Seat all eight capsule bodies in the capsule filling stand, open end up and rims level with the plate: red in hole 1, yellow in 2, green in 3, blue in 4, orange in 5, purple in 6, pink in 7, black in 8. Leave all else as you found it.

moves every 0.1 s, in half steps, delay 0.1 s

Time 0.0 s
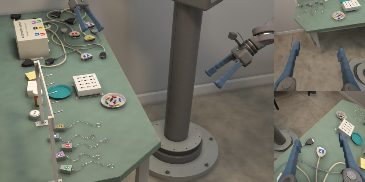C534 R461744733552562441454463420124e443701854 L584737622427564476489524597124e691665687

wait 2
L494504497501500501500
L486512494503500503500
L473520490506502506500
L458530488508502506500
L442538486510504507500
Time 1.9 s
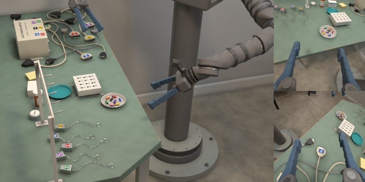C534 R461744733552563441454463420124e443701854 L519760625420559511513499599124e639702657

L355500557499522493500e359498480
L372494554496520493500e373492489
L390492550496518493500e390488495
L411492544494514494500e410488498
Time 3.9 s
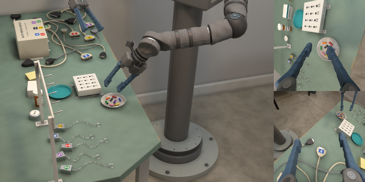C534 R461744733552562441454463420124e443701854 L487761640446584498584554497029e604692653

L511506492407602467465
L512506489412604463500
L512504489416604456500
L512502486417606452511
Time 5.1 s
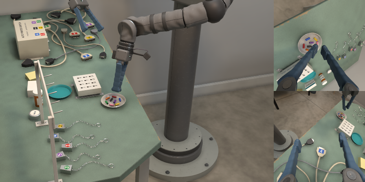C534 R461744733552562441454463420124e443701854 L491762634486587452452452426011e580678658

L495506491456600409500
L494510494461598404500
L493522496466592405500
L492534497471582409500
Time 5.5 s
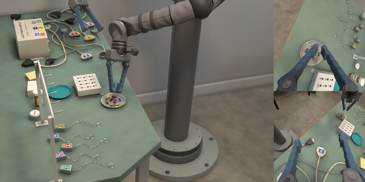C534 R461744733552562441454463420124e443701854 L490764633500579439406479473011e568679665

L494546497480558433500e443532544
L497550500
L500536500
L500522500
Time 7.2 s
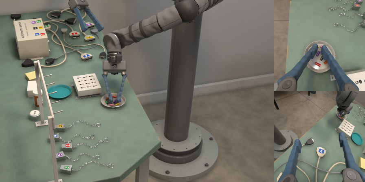C534 R461744733552562441454463420124e443701854 L490775633502571429400500497011e560687671

L504502501500520500500
L503502503500516500500
L501502501
hold
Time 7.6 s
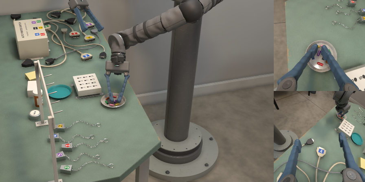C534 R461744733552562441454463420124e443701854 L490775633495571429400500506011e563686669

hold
L500502500
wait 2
L500498500
L500496500
L500498500
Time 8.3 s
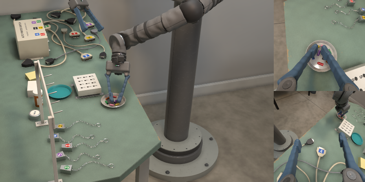C534 R461744733552562441454463420124e443701854 L490775634495571429400500507011e564686668

L500500500
hold
hold
hold
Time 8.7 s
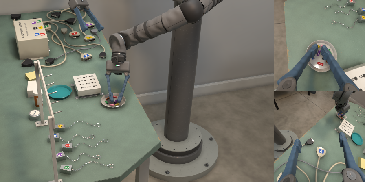C534 R461744733552562441454463420124e443701854 L490775634495571429400500507011e564686668

L500500500500500500497
hold
hold
hold
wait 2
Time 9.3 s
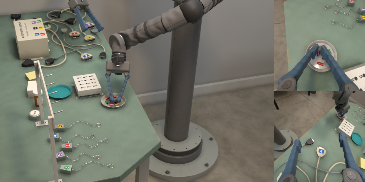C534 R461744733552562441454463420124e443701854 L490775634495571429400500507007e564686668

L500490500
L500476500
L499456501500504500500
L494442503501510499500
L477440514504524499500
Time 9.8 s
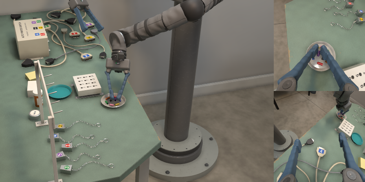C534 R461744733552562441454463420124e443701854 L490770634494571430400500508007e565682667

L454446527506536497500
L431462541506542500500e503470497
L420476549504542499500
L414490555503540500500
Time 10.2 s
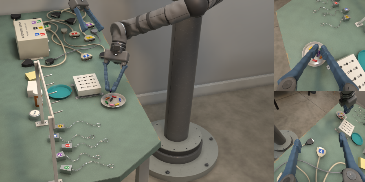C534 R461744733552562441454463420124e443701854 L481763639481573434404500528007e566677666

L413496556500538500500
L411500558499538501500
L414500555497538503500
L426504550496540504500
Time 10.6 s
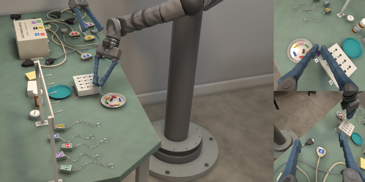C534 R461744733552562441454463420124e443701854 L468763647468573439411500547007e561679670

L440508538496538504500
L463514525496530504500
L480518514
L493518504
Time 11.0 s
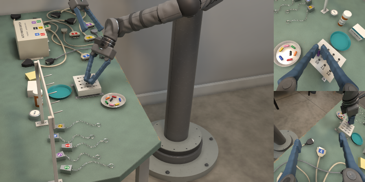C534 R461744733552562441454463420124e443701854 L460765652457571444421500561007e560681670

L499514501
L500508500
hold
L500502500
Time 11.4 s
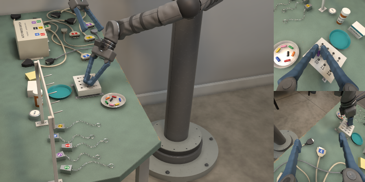C534 R461744733552562441454463420124e443701854 L460766652456570444421500562007e560682670

hold
hold
L500500500500500500505
hold
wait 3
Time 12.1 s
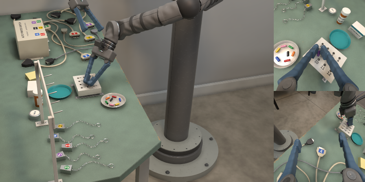C534 R461744733552562441454463420124e443701854 L460766652456571444421500562011e560682670

hold
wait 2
L500492500503500497500
L500486500506500494500
L499482499513502488500
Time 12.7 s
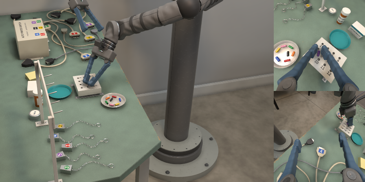C534 R461744733552562441454463420124e443701854 L460766652457571445421500562012e561681670

L500484500519502482488
L500490500526504478500
L500494500529504475500
L500498500532504472500
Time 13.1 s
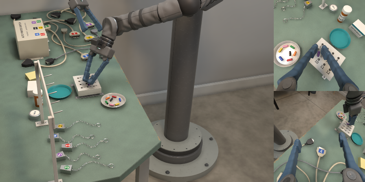C534 R461744733552562441454463420124e443701854 L460764652463580453422501563012e560679671

L500500500532506472500
L501502501533506474500
L503504503532506475511
L501504504530504477500
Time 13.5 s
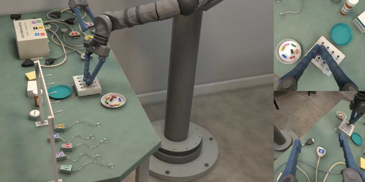C534 R461744733552562441454463420124e443701854 L460764652476592470424501565000e556681674

L500504503526504481500
L500502503520504483500
L501502501514504489500
L501502501509502492500
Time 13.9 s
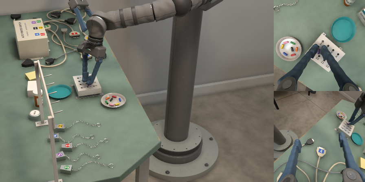C534 R461744733552562441454463420124e443701854 L460764652484597482426500567011e550684680

L501502501
hold
L500500500500500500500
hold
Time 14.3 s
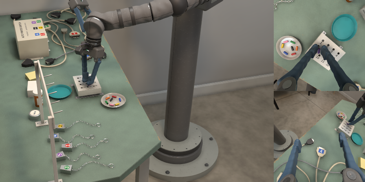C534 R461744733552562441454463420124e443701854 L460764653486598485426500567011e549685682

hold
L499506499
L499514499
L499518501
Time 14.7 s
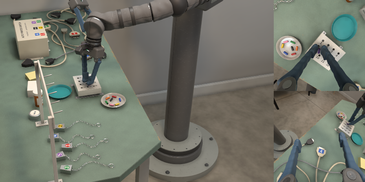C534 R461744733552562441454463420124e443701854 L460765653486598485426500567011e549685682

L500520500
L500516500
L500514500
hold
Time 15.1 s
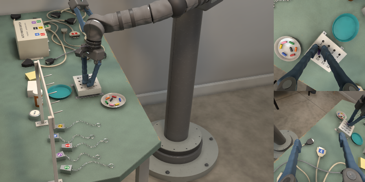C534 R461744733552562441454463420124e443701854 L460767652486598485426500567011e548687683

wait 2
L500500500
L500496500
L500498500
hold
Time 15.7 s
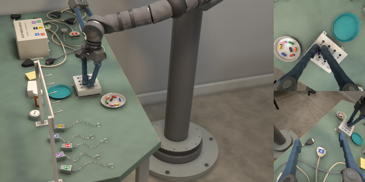C534 R461744733552562441454463420124e443701854 L460768653486598485426500567011e548687683

L500502500
hold
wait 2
L500500500500498500497
hold
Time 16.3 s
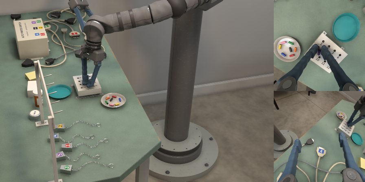C534 R461744733552562441454463420124e443701854 L460768653486598485426500567011e548687683

hold
hold
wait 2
L499482499493502507500e520474472
L499466499486502514500
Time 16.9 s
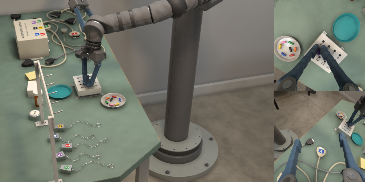C534 R461744733552562441454463420124e443701854 L460768653486598485425500567007e549687683

L497458497473502526500
L497462500462502539500
L497470506457502547500
L497476508454504553500
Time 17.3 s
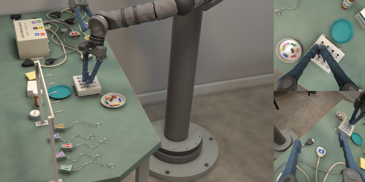C534 R461744733552562441454463420124e443701854 L459762652473591469426500567007e559678672

L494482514452506554500
L493488515451506553500
L490488515449504554500
L488490514449504554500
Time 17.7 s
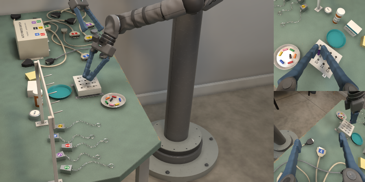C534 R461744733552562441454463420124e443701854 L459760653450570449428498569007e564678667

L488492514448504556500
L488492514448502556500
L493496513448502556500e498610527
L494500511451502553500
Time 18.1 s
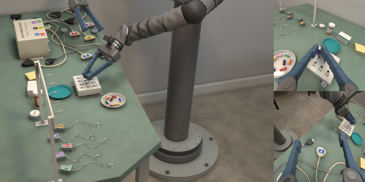C534 R461744733552562441454463420124e443701854 L457759655434537435429497571007e565693669

L498508510458502543500
L501514507470500532500
L501512504480500519500
hold
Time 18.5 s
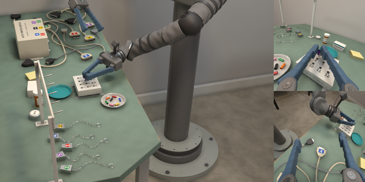C534 R461744733552562441454463420124e443701854 L457760656428506431431497572007e564706674

hold
hold
hold
L501504501
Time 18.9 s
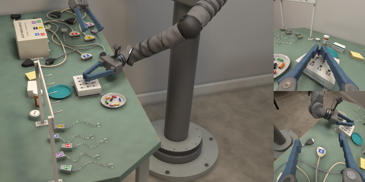C534 R461744733552562441454463420124e443701854 L457760656428503431431497572007e564707675

L503510500
L504514501
L503516500
L501514501
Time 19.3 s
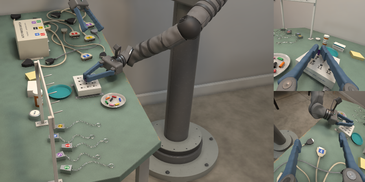C534 R461744733552562441454463420124e443701854 L458762656428503431431497572007e564708675

L500512500
hold
hold
hold
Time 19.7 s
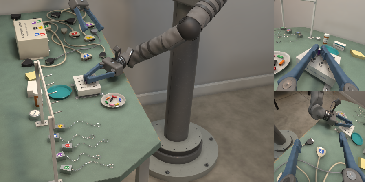C534 R461744733552562441454463420124e443701854 L458764656428503431431497572007e564709676

hold
L500500500500500500505
hold
hold
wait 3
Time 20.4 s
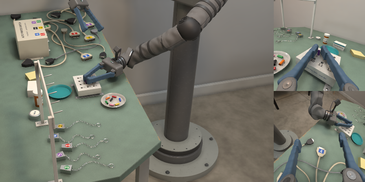C534 R461744733552562441454463420124e443701854 L458764656428503431431497572012e564709676

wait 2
L497502497
L494502494
L490502490
L489504488
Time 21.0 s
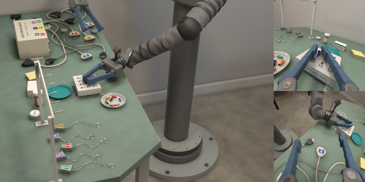C534 R461744733552562441454463420124e443701854 L457764656428503431431497572012e564709676

L489504488
L490502490
hold
hold
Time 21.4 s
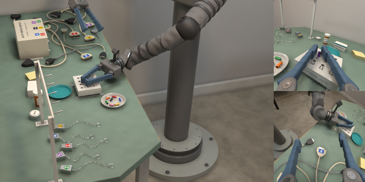C534 R461744733552562441454463420124e443701854 L455764654428503431431497572012e563709677

L499500499
hold
hold
L500500500500500500497
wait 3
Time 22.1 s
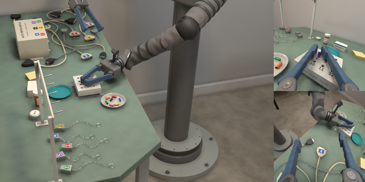C534 R461744733552562441454463420124e443701854 L455764654428503431431497572011e563709677

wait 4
L501500501
L504500504
L507500507
L508502509
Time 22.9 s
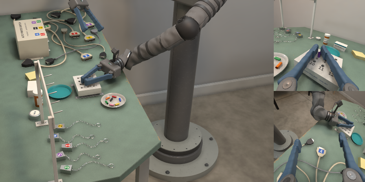C534 R461744733552562441454463420124e443701854 L455764654428503431431497572007e563709677

L508500509
L507500507
hold
hold
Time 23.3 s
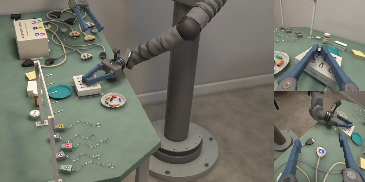C534 R461744733552562441454463420124e443701854 L457764656428503431431497572007e564710676

hold
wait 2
L500500500500500500505
hold
hold
